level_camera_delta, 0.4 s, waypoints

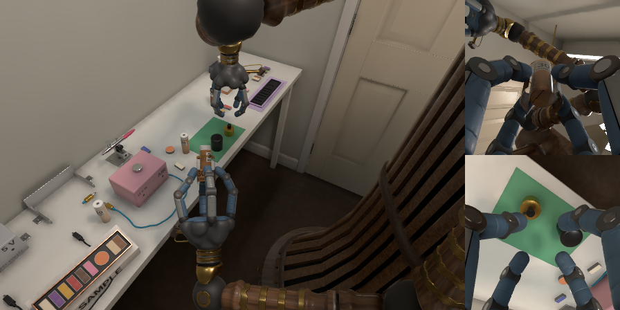R 5 628 845, 1 100 -6, -65 -4 -76, 58, tips 0 -39 179, 39 0 179, 0 38 179, -39 0 178. L -51 540 455, -7 -57 82, -97 -14 -18, 38, tips 0 28 177, 29 -1 178, -1 -29 178, -28 0 178. Base. Camera 1548, 2 72 69, 100 -3 0

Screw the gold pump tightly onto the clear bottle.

R503556515507500501499t500500500i500500500m500500500r500500500 L500500500500500500486t500473484i460500474m501540474r538500474 B500500500
